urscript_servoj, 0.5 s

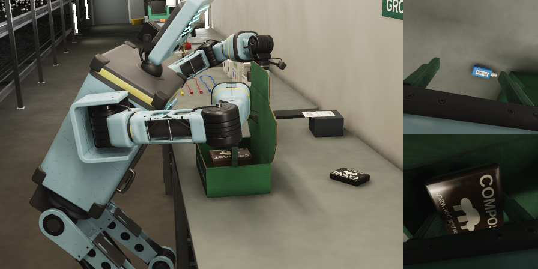R joints 128 20 -88 117 -83 91 -98, 389 -26 50, 0 1 -100, 27 -96 -1, 100. L joints 148 60 -97 110 -68 97 -116, 462 290 156, -1 -9 -100, 22 -97 8, 110. Torso joints 332. Base. Camera 567 -1695 635, -15 95 -29, 99 15 -3
servoj([2.2357, 0.3421, -1.5368, 2.0373, -1.4501, 1.5825, -1.7162]) # right
rq_move(24) # right
servoj([2.5909, 1.0389, -1.6851, 1.9127, -1.1929, 1.6949, -2.0234]) # left
rq_move(0) # left
set_torso([0.332])
set_base([0.000, 0.000, 0.0000])

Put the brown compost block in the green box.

servoj([2.1896, 0.3435, -1.5745, 2.0449, -1.5135, 1.5530, -1.7113]) # right
rq_move(0) # right
